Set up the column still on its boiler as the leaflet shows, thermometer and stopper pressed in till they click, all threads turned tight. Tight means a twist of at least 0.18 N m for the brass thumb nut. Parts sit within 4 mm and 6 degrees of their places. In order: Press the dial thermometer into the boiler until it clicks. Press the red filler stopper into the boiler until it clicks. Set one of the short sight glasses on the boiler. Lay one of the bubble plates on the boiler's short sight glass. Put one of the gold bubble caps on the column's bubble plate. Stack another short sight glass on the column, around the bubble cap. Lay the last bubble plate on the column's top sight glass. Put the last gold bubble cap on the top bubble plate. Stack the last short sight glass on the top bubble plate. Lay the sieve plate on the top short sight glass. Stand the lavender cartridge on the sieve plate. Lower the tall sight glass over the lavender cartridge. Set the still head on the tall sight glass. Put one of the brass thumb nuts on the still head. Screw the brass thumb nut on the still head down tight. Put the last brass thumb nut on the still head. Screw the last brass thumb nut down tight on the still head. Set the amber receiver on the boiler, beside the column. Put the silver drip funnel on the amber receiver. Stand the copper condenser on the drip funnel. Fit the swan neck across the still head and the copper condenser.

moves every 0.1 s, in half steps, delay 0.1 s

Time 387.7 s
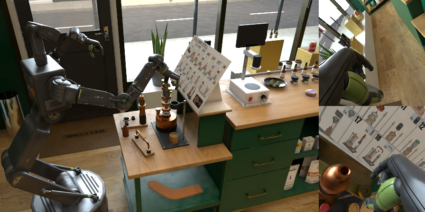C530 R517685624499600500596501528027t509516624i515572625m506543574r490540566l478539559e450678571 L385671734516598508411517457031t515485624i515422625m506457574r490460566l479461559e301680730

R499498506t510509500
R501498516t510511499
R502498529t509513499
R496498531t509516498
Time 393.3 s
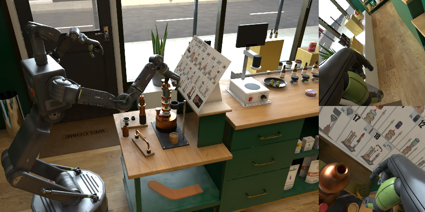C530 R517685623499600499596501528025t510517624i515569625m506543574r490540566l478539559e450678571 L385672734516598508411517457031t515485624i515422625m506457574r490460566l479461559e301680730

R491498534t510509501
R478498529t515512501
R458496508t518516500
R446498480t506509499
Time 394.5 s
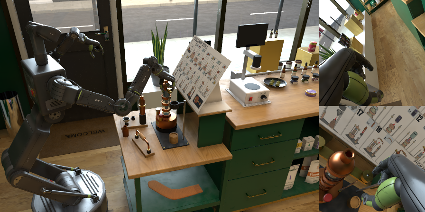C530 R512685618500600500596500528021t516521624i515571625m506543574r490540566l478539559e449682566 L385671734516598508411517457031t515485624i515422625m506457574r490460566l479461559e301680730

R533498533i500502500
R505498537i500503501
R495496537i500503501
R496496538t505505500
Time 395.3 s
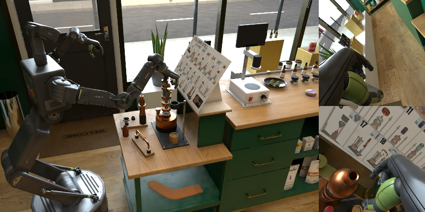C530 R515685629500600500596500528022t516520624i515572625m506543574r490540566l478539559e450679573 L385672735515599507411517457031t515485624i515422625m506457574r490460566l479461559e300679730

R487498461500488500500t499503499i501494499m500500499r500500499
R493496478500472500500t496497500i500499500m500501500r500499500
R498498494501464502500m500500501r500499500
R500498500501464502500t498497501m500500501r500500501
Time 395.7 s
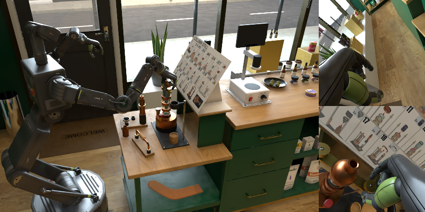C530 R513685624500600499593500537017t517525624i516569625m506543574r490540566l478539559e449681568 L385672734516598508411517457031t515485624i515422625m506457574r490460566l479461559e300679730

R498498501500462500500
R497498499502462499500
R498496497502466499500i500501500
R499496496500472500500
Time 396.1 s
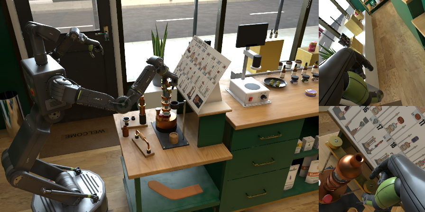C530 R513685624500600500577500564021t515521625i515571625m506543575r490540567l478539559e450680565 L385672735516599507411517457031t515485624i515422625m506457574r490460566l479461559e300679730

R501496497500482500500
hold
hold
R497498499
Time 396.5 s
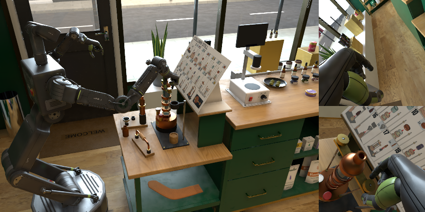C530 R513685624500600500570500572021t515521625i516572625m506543575r490540567l478539559e450679565 L385672735516599508411517457031t515485624i515422625m506457574r490460566l479461559e300679730

hold
R496500498
R496500498
hold
hold
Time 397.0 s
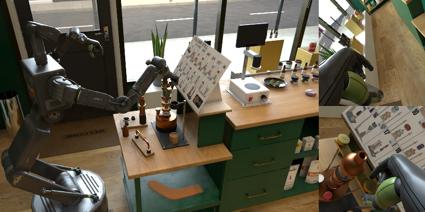C530 R513685624500600500570500572021t515521625i516572625m506543575r490540567l478539559e450679565 L385672735516598508411517457031t515485624i515422625m506457574r490460566l479461559e300679730

hold
R499496498t500506500i500495500
hold
Rt500506500i500495500
Rt500505500i500495500
Rt500505500i500495500
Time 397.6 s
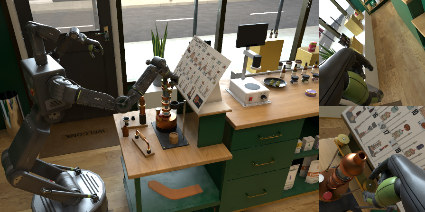C530 R513685623500600500570500572013t515527625i516567626m506543575r490540567l478539559e450679565 L385672735516598508411517457031t515485624i515422625m506457574r490460566l479461559e300679730

Rt499501500i499499500
Rt501516495i502485495m500500498r500500498l501500499
Rt503531487i505471487m500500497r500500497l501500497
Rt505541480i507462480m500500497
Rm500500497r500500497l501500497
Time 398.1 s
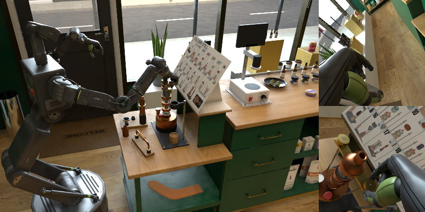C530 R513685624500600500570500572009t515530624i515564625m506544572r490540564l479539557e450679565 L385672735516599508411517457031t515485624i515422625m506457574r490460566l479461559e300679730

Rt506540480i508462480m500500497r500500497l501500497
Rm500500497r500500497
Rm500500497r500500497l500500498
R499498498500504500500
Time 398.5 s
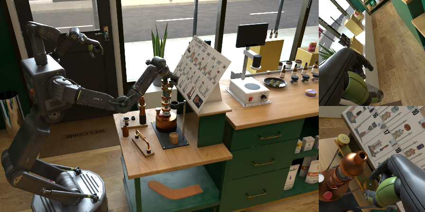C530 R513685623500600500570500572009t515530624i515564625m506544568r490540561l479539554e450679565 L385672735516598508411517457031t515485624i515422625m506457574r490460566l479461559e300679730

R499498498500516500500m500500497r500501497l500501498
R499496498500530500500
R499496498500536500500m500500497
R501498497500538500500m500500497r499501498l500501499
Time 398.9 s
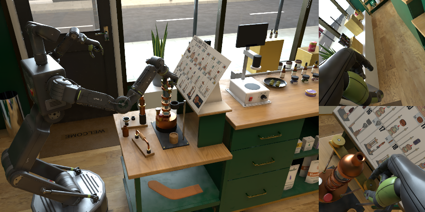C530 R512685624500600500581500558009t511530624i516564625m507544565r490541558l479540552e449680566 L385672735516599507411517457031t515485624i515422625m506457574r490460566l479461559e300679730

R501496497500538500500
R502496496500538500500t512540480m500501499
R502496496500540500500
R501496494499538498500t515540480i507463480r500502499l500501499
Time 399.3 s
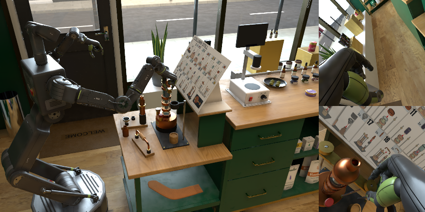C530 R512685624499600500594500534009t508530624i516564625m507544563r490541557l479541551e449681568 L385672735516598507411517457031t515485624i515422625m506457574r490460566l479461559e300679730

R501496494499528498500
R501496494500520500500
R500496493500516500500t517540480i507464481
R500496493500514500500
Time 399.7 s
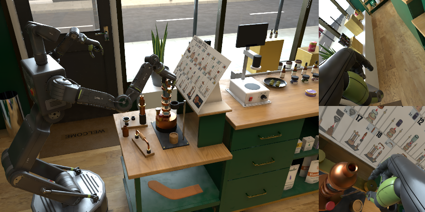C530 R513685624500600500598500519009t508530624i516564625m507545563r490543556l478542550e449681570 L385672735516598507411517457031t515485624i515422625m506457574r490460566l479461559e300679730

R500496493498514501500
R500496493498514501500t518541479
R498498497502496499500
hold
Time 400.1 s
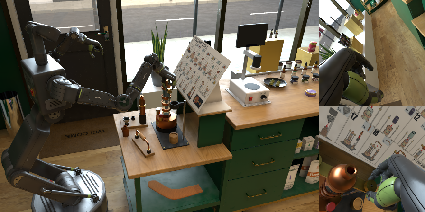C530 R513685624500600501599500515009t508530624i516564625m507545563r490543556l478542550e449681571 L385672735516599507411517457031t515485624i515422625m506457574r490460566l479461559e300679730

hold
Rt518541479
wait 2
Rt519541478i507464482
Rt511523493i503480493
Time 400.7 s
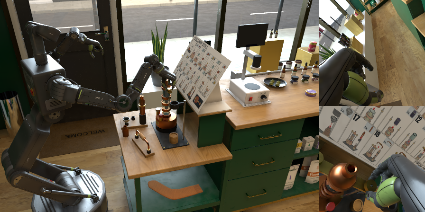C530 R513685624500600501599500517009t510530624i516564625m507545563r490543556l478542550e449681570 L385672735516599507411517457031t515485624i515422625m506457574r490460566l479461559e300679730

Rt499500500i500499500
Rt499498500i499502500
Rt500496500i499504500
Rt503489500i500510500m500499503r500499502l500499501
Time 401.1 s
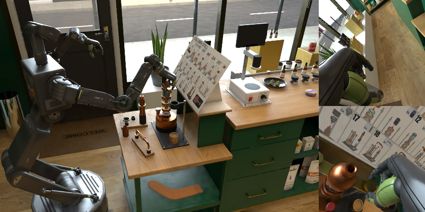C530 R513685624500600501599500517013t508528624i516566625m507545563r490543556l478542550e449681571 L385672735516599507411517457031t515485624i515422625m506457574r490460566l479461559e300679730

Rt505489500i499511500m500500506r500497503l501498505
Rt505494500i500506500m500498507r500498506l500499504
Rt503500500i499500500m500500506r500499504l501498504
R498488501502498499500t502502500i500497500m500500505l500499504
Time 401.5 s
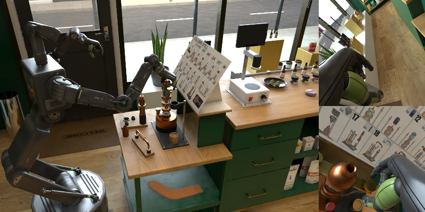C530 R512685624500600501599500516027t513518624i515576625m507544569r490540559l478540554e449681571 L385672735516598508411517457031t515485624i515422625m506457574r490460566l479461559e300679730

R495472503506496498500r500500502l501499504
R486456504511492498500r500500502
R472446504515488497500m500500501r500500502
R451460494519486497500t500503500i500497500r500500503l500500501
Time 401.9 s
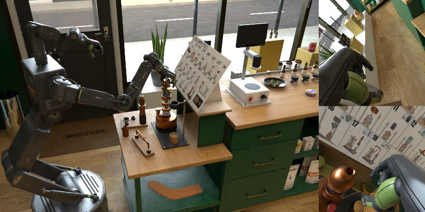C530 R511679625501600506598497520024t515520624i515574625m507544573r490540563l479539559e450679570 L385672735516599507411517457031t515485624i515422625m506457574r490460566l479461559e300679730

R426494481522484500500t501508499i501491499m500500499r500500501l500500499
R413528476519484504500t500503500i500496500m499500500r500500502l500500501
R413548476516486506500t500498500i500502500m500500501
R417560475514488507500m500500501
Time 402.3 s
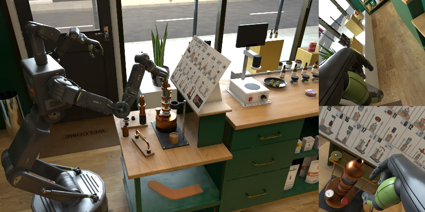C530 R495679623500598521595493530016t515524624i516568625m506544573r490540565l479539559e445692560 L385672735516598507411517457031t515485624i515422625m506457574r490460566l479461559e300679730

R421566477513490508500
R424568478510490508500
R425570480508490509500
R428572480508490509500
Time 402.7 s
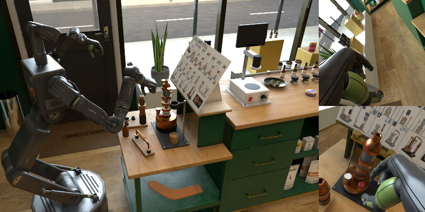C530 R480692619495596528593494536022t515521624i515572625m506544574r490540566l478539560e436704551 L385672735516599507411517457031t515485624i515422625m506457574r490460566l479461559e300679730

R428574480508490509500
R431574483510490508500
R435576485509490506500
R436580486507490507500
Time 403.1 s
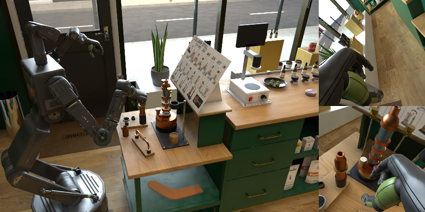C530 R465707615487593534591497542022t515521624i515572625m506544574r490540566l478539560e421716541 L385672735516598507411517457031t515485624i515422625m506457574r490460566l479461559e300679730

R441582490508492509500
R446582494507492507500
R453580497506492506500
R462572501506492506500
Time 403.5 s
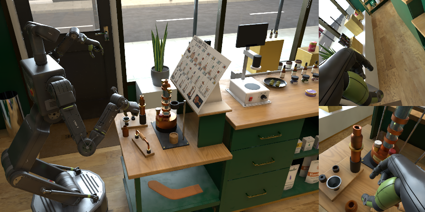C530 R451727614480590538587499549022t515521624i515572625m506544574r490540566l478539560e397725531 L385672735516599507411517457031t515485624i515422625m506457574r490460566l479461559e301680730

R473562503505494504500
R483542504502498503500
R493518500501500502500
hold
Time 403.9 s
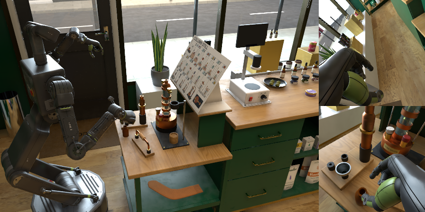C530 R445739614475588540586500552022t515521624i515572625m506544574r490540566l478539560e390727530 L385672735516598507411517457031t515485624i515422625m506457574r490460566l479461559e301680730

hold
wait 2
R502498499
R503498501
hold
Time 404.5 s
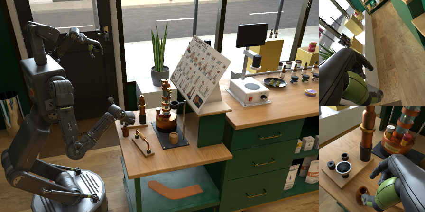C530 R446739614476588540586500552022t515521624i515572625m506544574r490540566l478539560e390727530 L385672735516598508411517457031t515485624i515422625m506457574r490460566l479461559e301680730

R502498499
hold
hold
R495522503503498501500
